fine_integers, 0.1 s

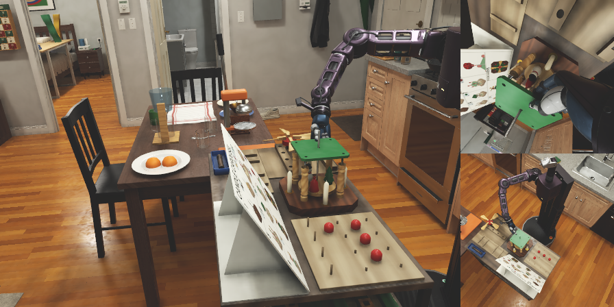R 489 159 166, -8 100 1, 3 1 -100, 1, tips 13 33 104, 20 47 105, 6 47 105, -9 36 47, -18 35 43. Base. Camera 449 1265 617, 26 -88 -40, -96 -26 -5
48884,15881,16648,-15629,-944,389,97,1313,3327,10380,1970,4700,10532,566,4668,10511,-888,3618,4700,-1843,3509,4280,0,0,0

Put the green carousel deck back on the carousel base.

48931,15901,15901,-15621,-940,380,0,2070,7830,6681,1369,1979,8920,275,2200,8767,-906,3643,4692,-1811,3510,4277,-5,3,-2
